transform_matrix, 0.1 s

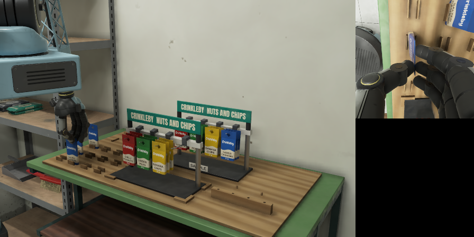R 393 488 132, 10 3 -99, 94 31 11, 0, tips 0 -12 176, 30 8 179, 0 10 178, -30 9 177. Camera -186 -925 614, 60 75 -26, 78 -62 0
matrix: -0.314 0.944 0.104 0.393 0.949 0.313 0.035 0.488 0.000 0.109 -0.994 0.132; gripper: 0.000; thumb: 0.000 -0.012 0.176; index: 0.030 0.008 0.179; middle: 0.000 0.010 0.178; ring: -0.030 0.009 0.177

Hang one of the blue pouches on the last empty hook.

matrix: -0.316 0.943 0.104 0.393 0.949 0.314 0.035 0.488 0.000 0.109 -0.994 0.133; thumb: 0.000 -0.007 0.174; index: 0.030 0.004 0.177; middle: 0.000 0.006 0.177; ring: -0.030 0.007 0.177
